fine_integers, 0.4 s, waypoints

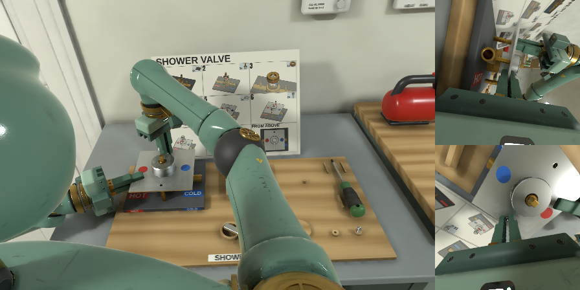R 616 -26 91, 1 -2 -100, -78 62 -1, 8. L 529 33 77, 42 -91 0, 0 0 100, 4. Base. Camera -15 -179 599, 78 2 -62, -1 -100 -5
61599,-2561,9108,13627,-28297,263,768,52851,3275,7653,15471,3463,3401,362,0,0,0

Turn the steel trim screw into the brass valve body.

61666,-2554,9144,3189,-31250,182,0,52821,3270,7683,15466,3481,3398,3,1,4,-1
